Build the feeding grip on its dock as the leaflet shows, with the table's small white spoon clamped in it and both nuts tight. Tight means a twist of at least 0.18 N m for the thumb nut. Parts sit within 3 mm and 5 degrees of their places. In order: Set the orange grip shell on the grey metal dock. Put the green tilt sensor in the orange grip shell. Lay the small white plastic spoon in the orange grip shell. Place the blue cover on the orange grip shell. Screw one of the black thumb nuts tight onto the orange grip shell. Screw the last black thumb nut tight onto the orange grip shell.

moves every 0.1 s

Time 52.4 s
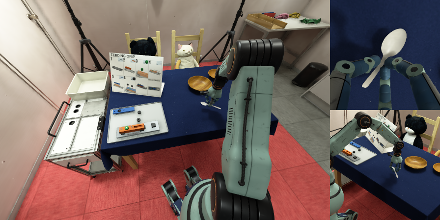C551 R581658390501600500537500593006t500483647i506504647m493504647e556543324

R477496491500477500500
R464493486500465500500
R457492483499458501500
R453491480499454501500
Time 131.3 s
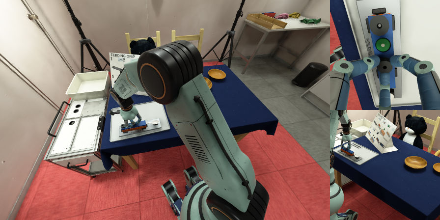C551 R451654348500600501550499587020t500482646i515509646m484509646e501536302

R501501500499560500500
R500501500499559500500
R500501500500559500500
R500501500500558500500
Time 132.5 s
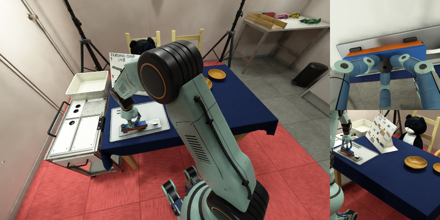C551 R451654348500600501590500455021t500482646i515509646m484509646e501536302

R499501500500470500500t500499500i501500500m499501500
R499501499500451500500t500496500i503501500m498502500
R500501499500442500500t500496500i503501500m498502500
R500500500501441500500
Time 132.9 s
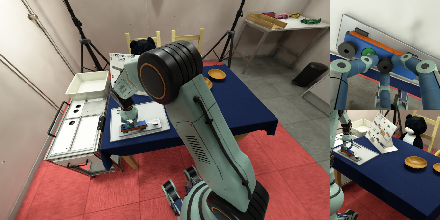C551 R451654348500600500597500526027t500478646i518511647m481511646e501537302

R500500500501442500500t500499500
R500500500500441500500i502501500m499500500
R500500500500442500500t500499500m499500500
R501500500500442500500
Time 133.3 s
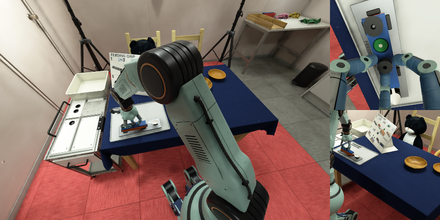C551 R451654348500600500541500591030t500477646i519512647m480511647e501536302

R501500500500441500500
R500500500500441500500
R500500500501441500500
R500500500501442500500
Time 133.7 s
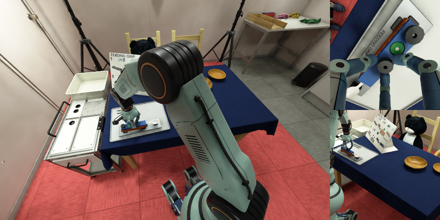C551 R451654348500600501454499589030t500477646i520512647m480511647e501536302

R500500500500442499500
R500500501500441499500
R500500501500441500500
R500500500500442500500
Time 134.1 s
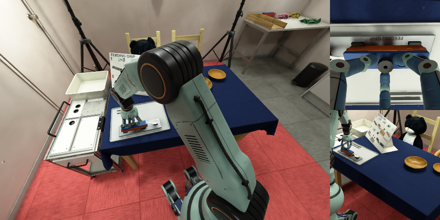C551 R451654348500600500402500519030t500477646i520512647m480511647e501537302

R500500500501442500500
R500500500501442500500
R500500500500442500500
R500500500500442500500
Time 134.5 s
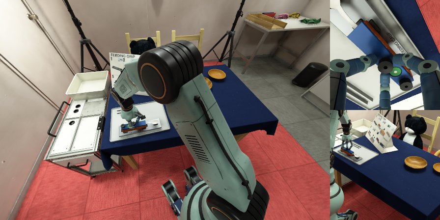C551 R451654348500600500423500436030t500477646i520512647m480511647e501536302

R500500501501441500500
R500500500501441500500
R499500500500441499500
R499500500500441499500
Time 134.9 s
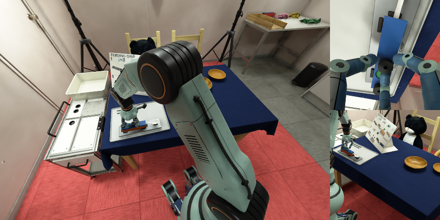C551 R451654348500600500502500400030t500477646i520512647m480511647e501537302

R500500500501442500500
R500500500501446500500
R500500500500467500500
R500500500500488500500
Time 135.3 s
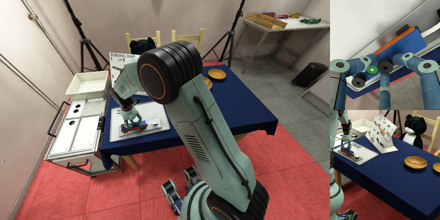C551 R451654348500600500561500420030t500477646i520512647m480511647e501537302

R500500500
hold
Rt500504501i496497500m504498500
R500499499500501500500
R500499499500502500500t500504500i496497500m504498500
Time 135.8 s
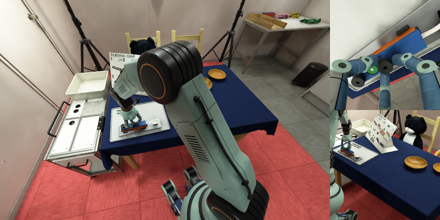C551 R451654348500600501560500420025t500479647i518510647m482510647e501536302

R500499500500503500500t500506500i495497500m505497500
R500500500500508500500t500502499i498499499m502499499
R500500500499528500500t500505497i492496496m507496496
R500500500499548500500t500509495i487493493m512493493
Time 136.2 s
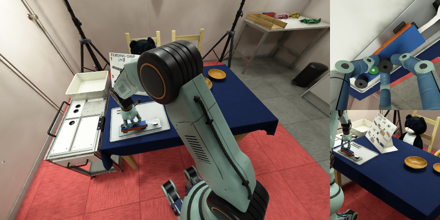C551 R451654348500600500542500409023t500481647i517509647m483510647e501537302

R500500500500556500500t500512495i484492492m514491492
R500500500500558500500t500511495i485493492
R501499500500560500500
R501499500500560500500
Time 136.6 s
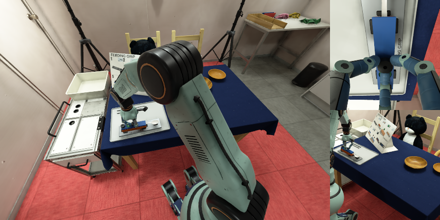C551 R451654348500600500457500410021t500482646i516509646m484509646e501536302

R500500500500559500500
R500500500500559500500
R500500500500559501500
R500500500500560501500
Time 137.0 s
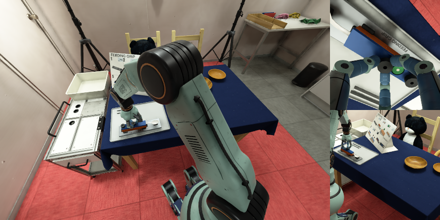C551 R451654348500600501403500477020t500482646i516509646m484509646e501536302

R500499500499560500500
R500499500499559500500
R500500500500559500500
R500500499500560500500
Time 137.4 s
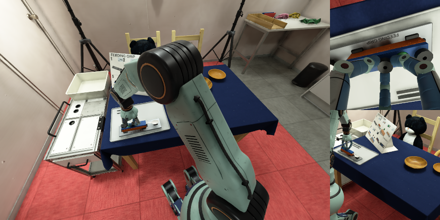C551 R451654348500600501422500562020t500482646i516509646m484509646e501536302

R500500499500559501500
R500500500500559501500
R500500500499560500500
R500500500499559500500
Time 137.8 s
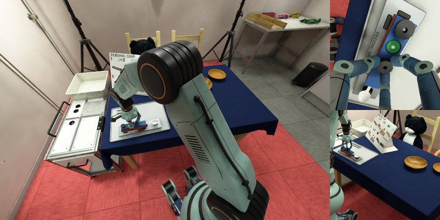C551 R451654348500600501488500599020t500482646i516509646m484509646e501537302

R500499500500559500500
R500499500500559500500
R500500500500559500500
R500500500500559500500
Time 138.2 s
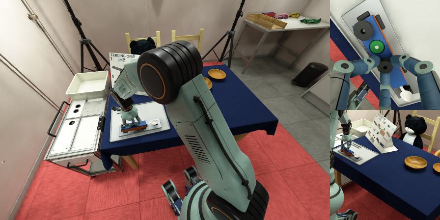C551 R451654348500600500578500563020t500482646i516509646m484509646e501537302

R500500500500560500500
R500500500500559500500
R500500500500559500500
R500500500500554500500
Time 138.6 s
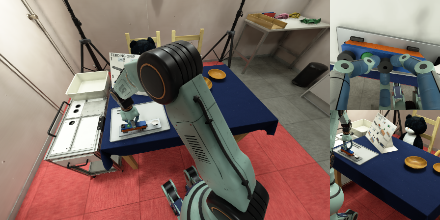C551 R451654348500600500598500478020t500482646i516509646m484509646e501537302

R499500500500534500500
R499500500500512500500
hold
hold
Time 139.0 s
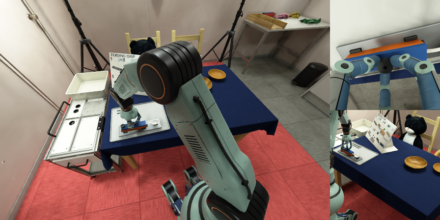C551 R451654348500600500586500449020t500482646i516509646m484509646e501537302

R500500500500497500500t500507497i490494495m511494495
R500500500500491500500t500502499i496498498m504498498
R500500500500471500500t500499500i501500500m499501500
R500500500500451500500t500497500i503501500m497502500
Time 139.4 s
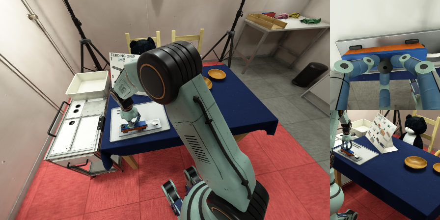C551 R451654348500600500595500469022t500481646i516510647m483509646e501537302

R500500499501443500500t500497500i503501500m497502500
R500500499501441500500m498502500
R501500500500441500500
R501500500500440500500t500499500i502501500
